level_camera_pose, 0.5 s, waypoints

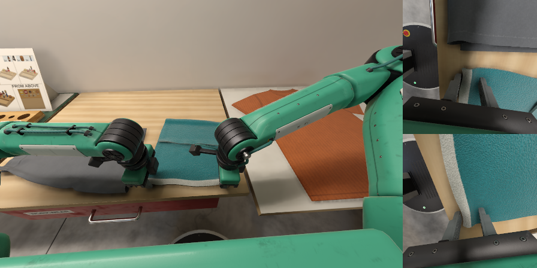R 73 423 206, 0 100 5, 2 -5 100, 34. L -170 423 207, 0 100 6, 3 -6 100, 35. Base. Camera 587, 0 71 70, 100 0 0
R518606301500600505502495600034 L458606302500600506503494600035 B500500500

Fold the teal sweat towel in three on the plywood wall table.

R518606304500600504502496600027 L458606304500600505503495600027
